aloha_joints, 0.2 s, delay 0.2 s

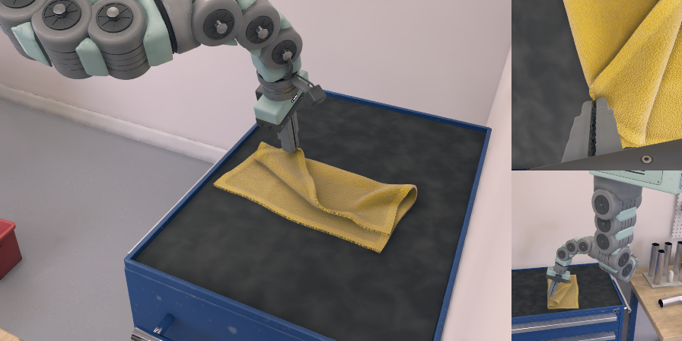R joints 1 1 29 27 71 -29 56, 543 -44 1007, 22 26 -94, -62 -71 -34, 3. Torso joints 557. Camera 336 -884 1555, 14 80 -58, 99 -15 2
[0.019, 0.020, 0.505, 0.469, 1.245, -0.503, 0.976, 0.03, 0.557]

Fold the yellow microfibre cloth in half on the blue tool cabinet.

[0.046, 0.017, 0.509, 0.480, 1.247, -0.504, 1.019, 0.00, 0.557]
